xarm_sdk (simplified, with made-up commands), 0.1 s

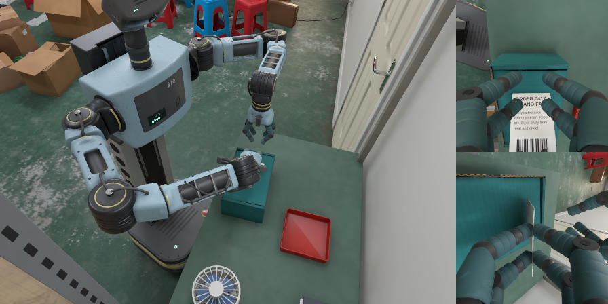R 426 61 186, -27 65 -71, -27 66 71, 0, tips 19 -5 130, 19 7 129, -19 7 131, -19 -5 130. L 379 173 187, 2 1 -100, 93 37 3, 21, tips 19 19 131, 19 -19 131, -19 -19 131, -19 19 131. Base. Camera 703 -455 911, -38 53 -76, 80 60 1
right.set_servo_cartesian([425.9, 60.7, 186.5, 135.0, -0.1, -157.7])
right.set_gripper_position(0)
right.move_thumb(19.0, -4.7, 129.7)
right.move_index(18.6, 7.5, 129.4)
right.move_middle(-18.6, 6.5, 131.0)
right.move_ring(-18.6, -5.2, 130.5)
left.set_servo_cartesian([379.2, 173.0, 186.5, 178.6, 0.1, 111.8])
left.set_gripper_position(162)
left.move_thumb(18.6, 18.7, 130.9)
left.move_index(18.6, -18.8, 131.1)
left.move_middle(-18.6, -18.8, 131.0)
left.move_ring(-18.6, 19.1, 131.1)
base.move(0.0, 0.0, 0.0)

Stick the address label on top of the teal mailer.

right.set_servo_cartesian([429.9, 50.2, 172.9, 135.1, -0.1, -157.8])
right.set_gripper_position(2)
right.move_thumb(19.0, 0.2, 127.5)
right.move_index(18.6, -1.2, 125.2)
right.move_middle(-18.6, -7.4, 124.6)
right.move_ring(-18.6, 5.6, 125.3)
left.set_servo_cartesian([379.1, 173.0, 186.7, 178.5, 0.0, 111.8])
left.set_gripper_position(165)
left.move_thumb(18.6, 18.9, 131.0)
left.move_index(18.6, -19.0, 131.2)
left.move_middle(-18.6, -19.1, 131.1)
left.move_ring(-18.6, 19.4, 131.2)
base.move(0.2, 0.0, 0.0)
